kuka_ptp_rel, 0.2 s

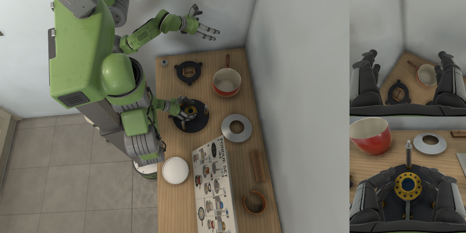R joints -85 -49 38 86 95 100 -17, 295 -64 849, 80 -11 -59, -13 -99 0, 51, tips 18 -34 146, 18 34 147, -18 38 147, -18 -37 147. L joints -16 -62 72 115 127 91 -91, 458 200 1162, 79 21 -58, 26 -96 0, 126, tips 18 74 147, 18 -74 147, -18 -74 147, -18 74 147. Torso joints 810. Base. Camera 207 -603 2040, -1 40 -91, 96 -24 -11

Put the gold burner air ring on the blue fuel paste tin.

R: PTP_REL {A1 -0.03, A2 0.00, A3 -0.12, A4 -0.09, A5 0.06, A6 -0.13, A7 0.24}
R: GRIP(51.4)
R: SET_middle({middle_x 0.0, middle_y -2.0, middle_z -1.0})
R: SET_ring({ring_x 0.0, ring_y 1.0, ring_z -1.0})
L: PTP_REL {A1 0.04, A2 0.07, A3 0.03, A4 -0.10, A5 0.04, A6 0.00, A7 -0.04}
